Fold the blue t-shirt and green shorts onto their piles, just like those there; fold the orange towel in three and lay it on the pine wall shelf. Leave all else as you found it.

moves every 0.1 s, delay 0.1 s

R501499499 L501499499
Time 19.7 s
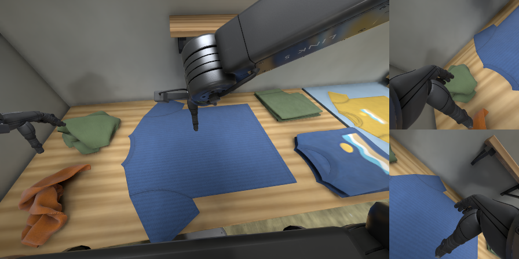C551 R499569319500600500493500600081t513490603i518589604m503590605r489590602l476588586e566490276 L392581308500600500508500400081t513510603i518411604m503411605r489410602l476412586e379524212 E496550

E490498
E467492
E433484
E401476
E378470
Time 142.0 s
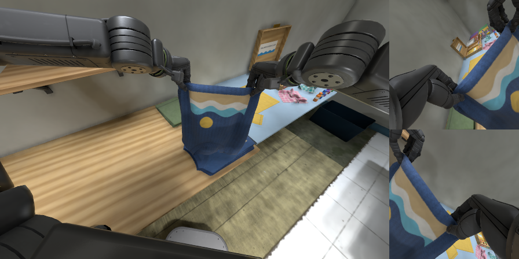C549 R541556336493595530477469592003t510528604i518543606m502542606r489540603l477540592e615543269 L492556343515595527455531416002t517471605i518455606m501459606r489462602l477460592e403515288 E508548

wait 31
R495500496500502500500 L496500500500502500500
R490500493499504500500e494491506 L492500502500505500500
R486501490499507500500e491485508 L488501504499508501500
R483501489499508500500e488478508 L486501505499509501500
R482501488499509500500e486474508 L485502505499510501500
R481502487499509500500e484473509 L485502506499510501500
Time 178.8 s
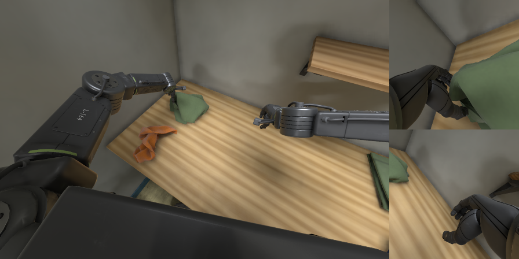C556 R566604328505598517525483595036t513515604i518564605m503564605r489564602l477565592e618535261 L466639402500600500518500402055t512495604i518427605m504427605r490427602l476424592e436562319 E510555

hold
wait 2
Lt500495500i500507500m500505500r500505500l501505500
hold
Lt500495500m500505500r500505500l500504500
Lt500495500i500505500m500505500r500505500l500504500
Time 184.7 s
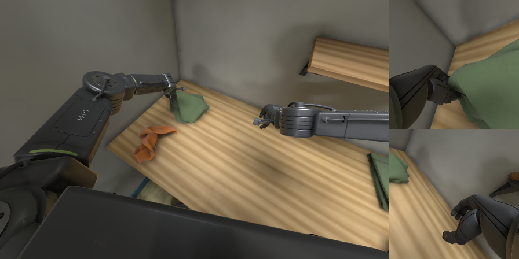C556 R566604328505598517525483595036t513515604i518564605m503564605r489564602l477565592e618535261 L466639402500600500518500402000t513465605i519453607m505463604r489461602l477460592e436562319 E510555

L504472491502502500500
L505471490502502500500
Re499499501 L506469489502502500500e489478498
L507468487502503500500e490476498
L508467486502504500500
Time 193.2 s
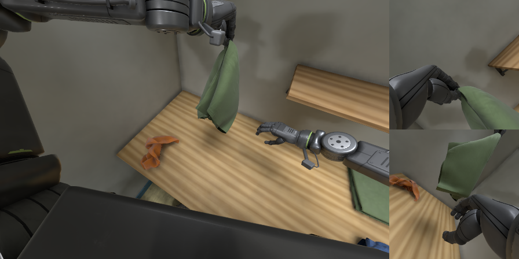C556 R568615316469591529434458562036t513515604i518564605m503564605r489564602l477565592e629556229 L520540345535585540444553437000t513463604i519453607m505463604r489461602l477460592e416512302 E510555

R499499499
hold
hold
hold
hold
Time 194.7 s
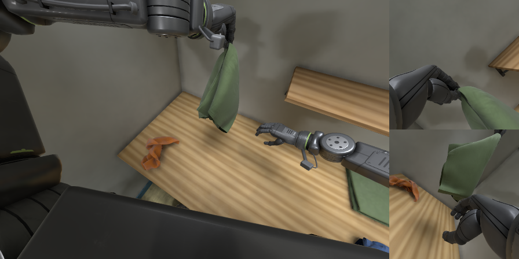C556 R568616316469591529434458562036t513515604i518564605m503564605r489564602l477565592e628557230 L521541345535585540444553437000t513463604i519453607m505463604r489461602l477460592e417514302 E510555

hold
hold
hold
hold
hold
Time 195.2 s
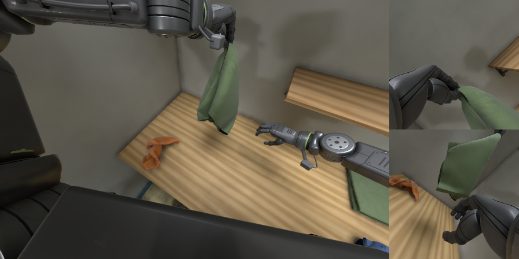C556 R568616316469591529434458562036t513515604i518564605m503564605r489564602l477565592e628557230 L521541345535585540444553437000t513463604i519453607m505463604r489461602l477460592e417514302 E510555

hold
hold
hold
hold
hold
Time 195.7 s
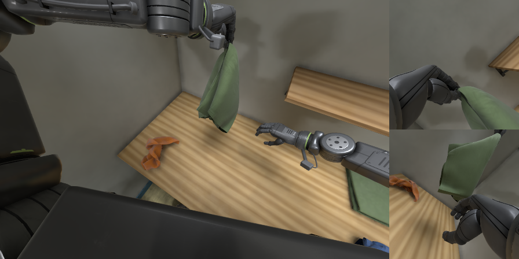C556 R568616316469591529434458562036t513515604i518564605m503564605r489564602l477565592e628557230 L521541345535585540444553436000t513463604i519453607m505463604r489461602l477460592e417514302 E510555

hold
hold
hold
hold
hold
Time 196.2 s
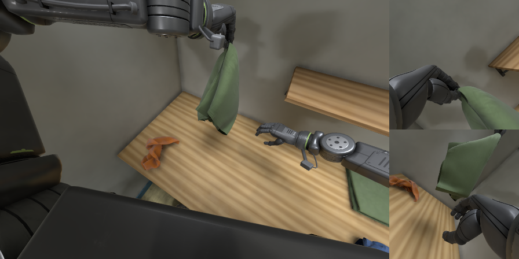C556 R568616316469591529434458562036t513515604i518564605m503564605r489564602l477565592e628557230 L521541345535585540444553437000t513463604i519453607m505463604r489461602l477460592e417514302 E510555

hold
hold
hold
hold
hold
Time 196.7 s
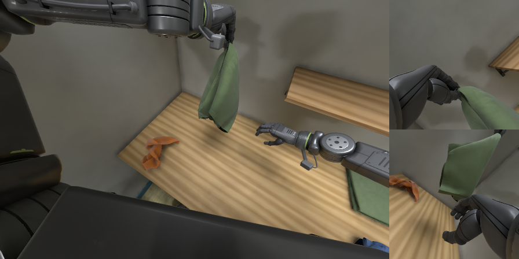C556 R568616316469591529434458562036t513515604i518564605m503564605r489564602l477565592e628557230 L521541345535585540444553436000t513463604i519453607m505463604r489461602l477460592e417514302 E510555

hold
hold
hold
hold
hold
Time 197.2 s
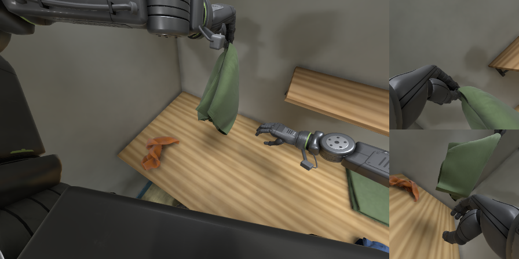C556 R568616316469591529434458562036t513515604i518564605m503564605r489564602l477565592e628557230 L521541345535585540444553436000t513463604i519453607m505463604r489461602l477460592e417514302 E510555

hold
hold
hold
hold
hold
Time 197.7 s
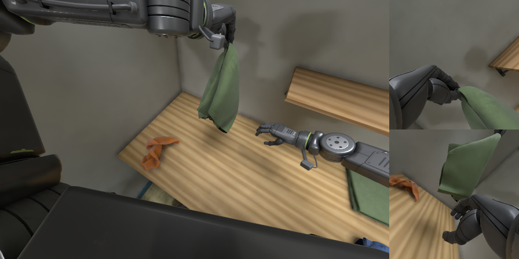C556 R568616316469591529434458562036t513515604i518564605m503564605r489564602l477565592e628557230 L521541345535585540444553437000t513463604i519453607m505463604r489461602l477460592e417514302 E510555

hold
hold
hold
hold
hold
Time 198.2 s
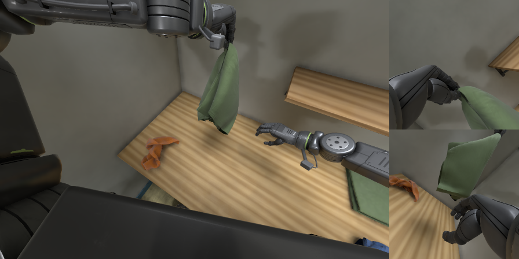C556 R568616316469591529434458562036t513515604i518564605m503564605r489564602l477565592e628557230 L521541345535585540444553436000t513463604i519453607m505463604r489461602l477460592e417514302 E510555

hold
hold
hold
hold
hold
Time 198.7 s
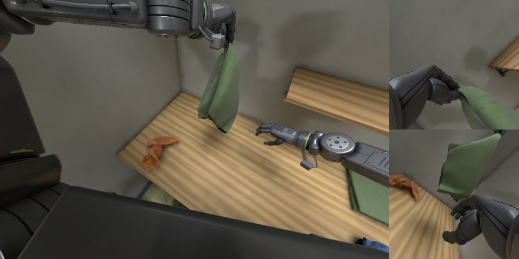C556 R568616316469591529434458562036t513515604i518564605m503564605r489564602l477565592e628557230 L521541345535585540444553437000t513463604i519453607m505463604r489461602l477460592e417514302 E510555

hold
hold
hold
hold
hold
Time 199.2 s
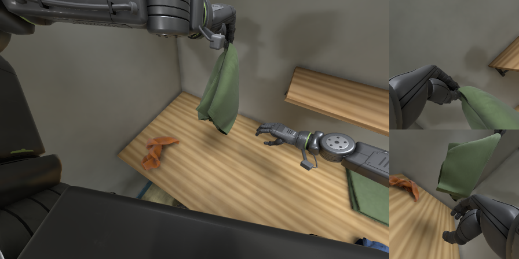C556 R568616316469591529434458562036t513515604i518564605m503564605r489564602l477565592e628557230 L521541345535585540444553436000t513463604i519453607m505463604r489461602l477460592e417514302 E510555

hold
hold
hold
hold
hold
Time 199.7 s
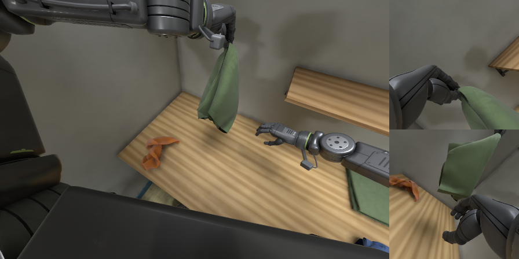C556 R568616316469591529434458562036t513515604i518564605m503564605r489564602l477565592e628557230 L521541345535585540444553437000t513463604i519453607m505463604r489461602l477460592e417514302 E510555

hold
hold
hold
hold
hold
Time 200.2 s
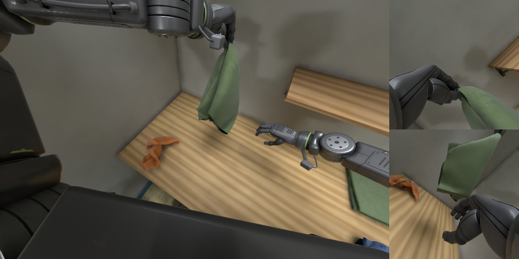C556 R568616316469591529434458562036t513515604i518564605m503564605r489564602l477565592e628557230 L521541345535585540444553437000t513463604i519453607m505463604r489461602l477460592e417514302 E510555

hold
hold
hold
hold
hold
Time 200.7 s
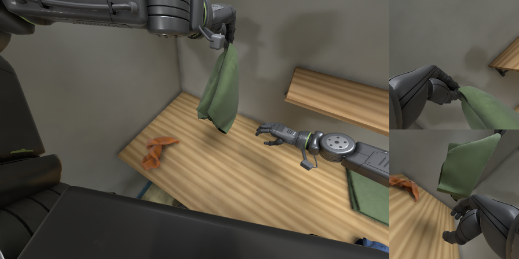C556 R568616316469591529434458562036t513515604i518564605m503564605r489564602l477565592e628557230 L521541345535585540444553436000t513463604i519453607m505463604r489461602l477460592e417514302 E510555

hold
hold
hold
hold
hold
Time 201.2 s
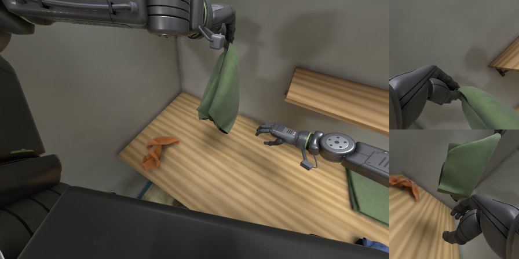C556 R568616316469591529434458562036t513515604i518564605m503564605r489564602l477565592e628557230 L521541345535585540444553437000t513463604i519453607m505463604r489461602l477460592e417514302 E510555

hold
hold
hold
hold
hold
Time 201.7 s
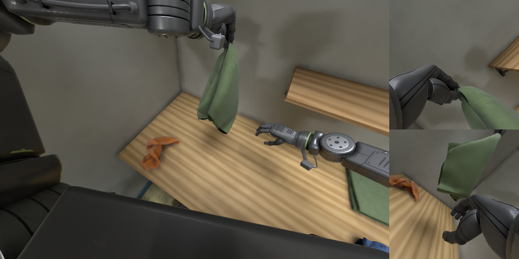C556 R568616316469591529434458562036t513515604i518564605m503564605r489564602l477565592e628557230 L521541345535585540444553437000t513463604i519453607m505463604r489461602l477460592e417514302 E510555

hold
hold
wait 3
R500500498 L499499498500503500500
R500501498500500501500 L499499497500506500500
R501501497501500501500 L500499497500509501500
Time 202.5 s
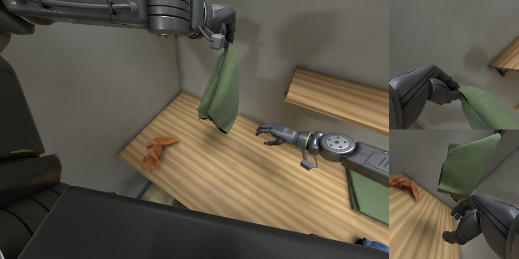C556 R568616316469591529434458562036t513515604i518564605m503564605r489564602l477565592e628557230 L521541345535585540444553437000t513463604i519453607m505463604r489461602l477460592e416514302 E510555

R502501497 L500500497500510501500
R502502497502500501500 L500500497500511501500
R502502497 L501500496500512501500
R502503497501499502500 L501500496499513501500
R503502497501499502500 L501500496499513501500
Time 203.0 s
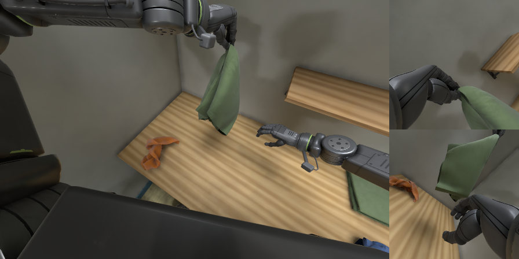C556 R569617316468590531435456561036t513515604i518564605m503564605r489564602l477565592e628558228 L521542344539585534434552446000t513463604i519453607m505463604r489461602l477460592e414515302 E510555

R503503496502499502500 L501499497500514501500
R503503496 L502499496500514501500e501497498
R503503496502499501500 L502499496500515501500
R503503496502499502500 L502500496500515501500
R504503496502499502500 L502500496500515501500
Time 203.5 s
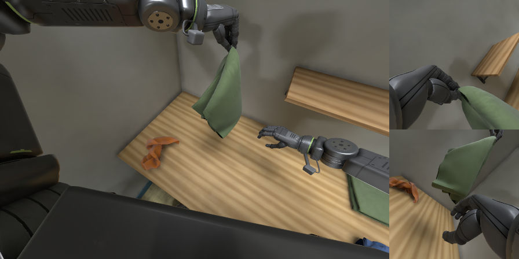C556 R571619315465588532435453560036t513515604i518564605m503564605r489564602l477565592e628559227 L523542343543587525423550460000t513463604i519453607m505463604r489461602l477460592e414514301 E510555

R503504496502499502500 L502500496500516502500
R503504496502499502500 L502500496500517502500
R503504496 L502500496500517502500
R504504496502499502500 L502500496500517501500
R504503496502499502500 L502500495500517501500
